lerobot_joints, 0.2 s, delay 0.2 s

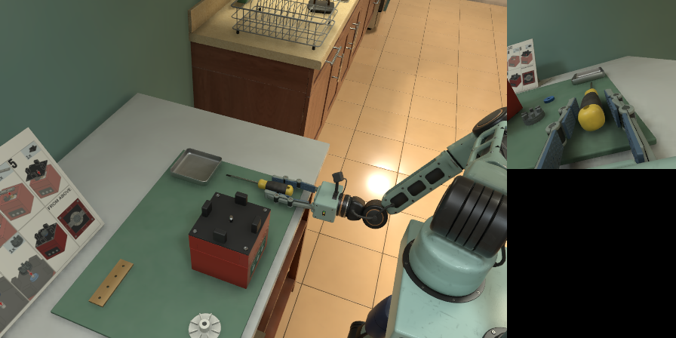R joints 105 92 32 119 93 51 -28, 438 -253 22, 100 0 -6, 0 -100 0, 52. Torso joints 434. Base. Camera 223 575 855, 24 -70 -67, -93 -36 5
{"j1.pos": 105.5, "j2.pos": 92.3, "j3.pos": 32.3, "j4.pos": 118.8, "j5.pos": 93.5, "j6.pos": 51.0, "j7.pos": -28.2, "grip.pos": 38, "t1.pos": 434.4, "forward.pos": 0.0, "left.pos": 0.0, "turn_left.pos": 0.0}

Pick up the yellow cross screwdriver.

{"j1.pos": 105.2, "j2.pos": 92.7, "j3.pos": 32.1, "j4.pos": 118.2, "j5.pos": 93.4, "j6.pos": 51.2, "j7.pos": -28.0, "grip.pos": 38, "t1.pos": 434.4, "forward.pos": 0.0, "left.pos": 0.0, "turn_left.pos": 0.0}
